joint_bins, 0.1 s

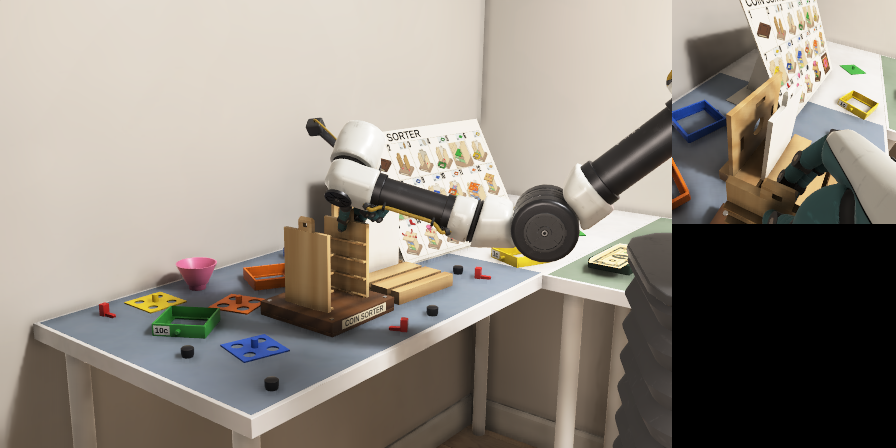R joints 43 6 64 -43 -95 114, 589 -423 155, 40 -24 -88, -45 -89 4, 8, tips 17 37 125, 21 60 125, 7 59 125, -10 43 56, -22 42 51. Torso joints 343. Base. Camera 339 992 516, 18 -95 -24, -98 -19 -1

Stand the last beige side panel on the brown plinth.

128 128 128 128 128 128 63 128 128 128 129 128 128 128 128 128 128 127 129 128 127 128 128 128 128 128
